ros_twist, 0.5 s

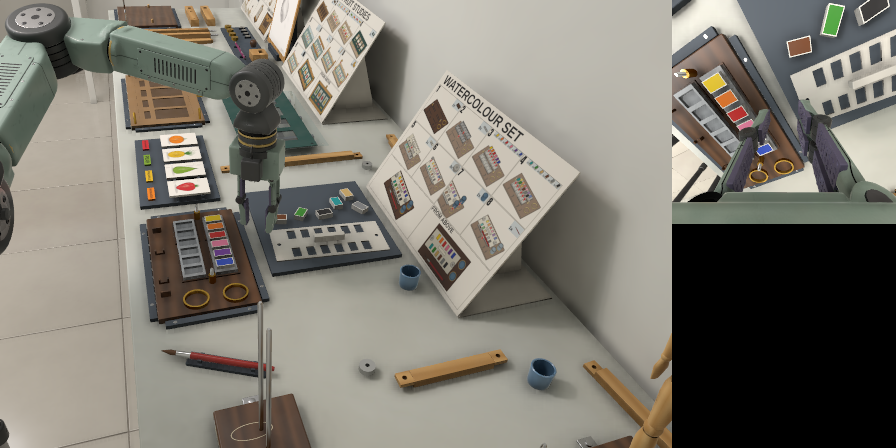R 639 139 75, -1 -1 -100, 89 -47 0, 35. Base. Camera 460 -692 667, 30 76 -58, 94 -32 7

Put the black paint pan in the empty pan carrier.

twist: {linear: {x: 0.198, y: 0.081, z: -0.001}, angular: {x: 0.00, y: 0.00, z: -1.30}}
gripper: {position: 0.024}
cmd_vel: {linear: {x: 0.000, y: 0.000}, angular: {z: 0.000}}
